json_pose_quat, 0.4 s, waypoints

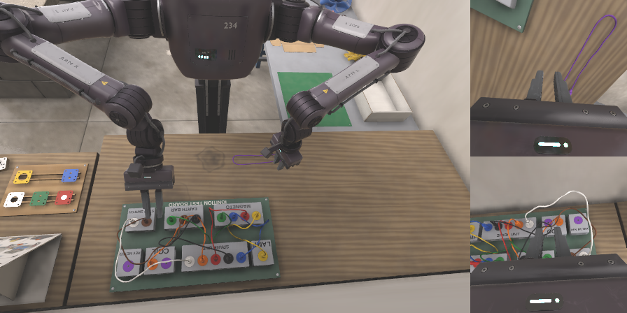R 572 -184 1092, 71 0 -71, -1 -100 -1, 18. L 394 206 988, 0 1 -100, -94 -34 -1, 18. Base. Camera 769 -47 1722, -49 12 -87, 9 99 9
{"right": {"position": [0.572, -0.184, 1.092], "rotation": [0.001, -0.923, 0.005, -0.384], "gripper": 0.018}, "left": {"position": [0.394, 0.206, 0.988], "rotation": [0.003, -0.819, 0.574, 0.000], "gripper": 0.018}, "base": [0.000, 0.000, 0.000]}

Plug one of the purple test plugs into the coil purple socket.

{"right": {"position": [0.573, -0.185, 1.091]}, "left": {"position": [0.330, 0.110, 0.901], "rotation": [-0.002, -0.717, 0.697, -0.001]}}
